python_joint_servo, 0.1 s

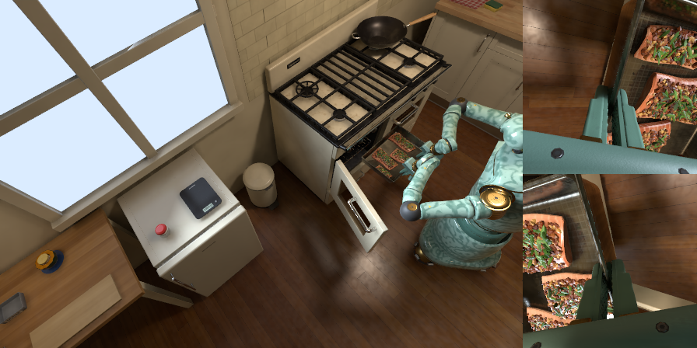R joints 100 15 -92 121 105 -126 69, 470 -28 782, 38 -8 -92, -90 18 -39, 7. L joints 95 41 -86 130 91 -106 20, 500 123 781, 37 -8 -93, 91 -18 38, 7. Torso joints 148. Base. Camera 487 1146 2218, 40 -33 -85, -78 -62 -13
right.servo_j([1.740, 0.269, -1.599, 2.109, 1.825, -2.207, 1.209])
right.gripper.move(0.007)
left.servo_j([1.663, 0.717, -1.498, 2.264, 1.588, -1.850, 0.354])
left.gripper.move(0.007)
torso.move(0.148)
base.move(0.000, 0.000, 0.000)

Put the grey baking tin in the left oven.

right.servo_j([1.643, 0.247, -1.662, 2.060, 1.676, -2.182, 1.205])
right.gripper.move(0.005)
left.servo_j([1.542, 0.729, -1.529, 2.238, 1.402, -1.781, 0.295])
left.gripper.move(0.005)
